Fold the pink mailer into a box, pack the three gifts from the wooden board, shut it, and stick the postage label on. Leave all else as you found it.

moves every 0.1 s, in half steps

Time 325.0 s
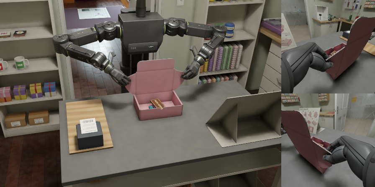C531 R486702610558573536553500415000t514533604i520544605m503542604r490540602l477540592e386667657 L563702627431572509513500599000t512468604i514458605m504459604r490462602l477460592e631668713

R517494485485456517500e538502447 L492496479496542476500e490508433
R519494488483456517500t501522490i497486494m501497499r500499500 L488496479494544476500e488506433
R523496490479452518500 L484496479490548477500
R527496488477450518500 L480496478488550475500t504478491i502511495m500503499r500501499
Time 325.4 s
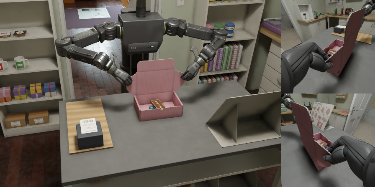C531 R488701607539582542574500432000t512532604i515543605m503542605r490539602l477540592e393667648 L562701624446581522539500592000t511469604i514458605m504460604r490463601l477460592e629670702

R529496488475448518500i501488495m500498499 L478496478486552475500
R529498490475448516500 L478498478484552475500
R529500492475448512500i502490496r501496498 L476498478484552477500
R531500491477450510500 L474500478482552479500
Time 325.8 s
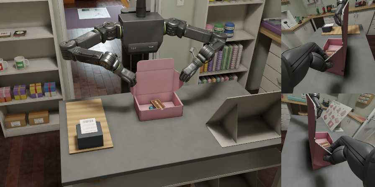C531 R492701605518590539591500458000t511532604i516542605m503543605r489542603l477540592e401668639 L560701620467590528565500576000t511469604i514459605m504459605r490462601l477460592e624671690

R533502491477450510500 L474502480482552479500
R533504491477452508500 L474504478483548483500
R531508489480456506500 L476508478485544487500e467492442
R529510490482458503500t504523490i499493496r501492496 L476510478487540491500m500505497r500501500e470484448
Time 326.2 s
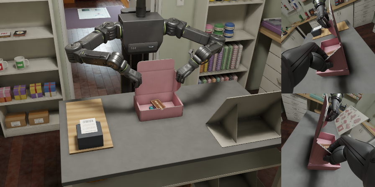C531 R497702603503595531599501487000t511531604i518541605m503543605r489543604l477540592e411669631 L556702615484595527585500553000t511469604i514459605m504458606r490462601l477460592e619671679

R529512490484460501500e552496470 L478512478487540491500e470478452
R529518484492470503500e552490472 L482518475494530495500e468478450
R526526474504486504500e554486474 L491526467506516498500e466486453
R521534466517500507500t505524490i498495498r502490495e554488476 L501534462518500501500e462486451
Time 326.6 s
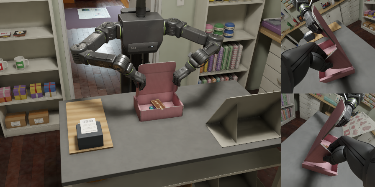C531 R501704599497596527600502507000t512531605i518540604m503543605r488544604l477540592e420668627 L553704611492596526593498536000t511469604i515459604m504457606r489462602l477460592e614667671

R515540463523512510500e552490478 L505540461526490502500m500507496r501502499e460492455
R510536471521514510500e543494484 L506536471522486500500e469494464
R505524484i500495498m501494497r503490495 L505522486
hold
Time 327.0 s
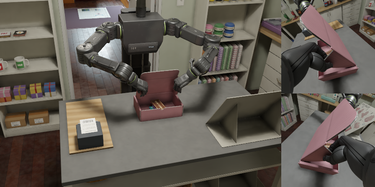C531 R503709594494592539600506502000t512531605i517540604m503545606r488543603l477540592e427666623 L554710605489592538591494540000t510469604i515460604m503457606r490462602l477460592e608666665

hold
hold
Rm500492496r501496498 L498504502
R498500506496502500500t502512496i500497499m500496498r501498499 L500498506498498498500t503489496i501505498m500504497r500501499
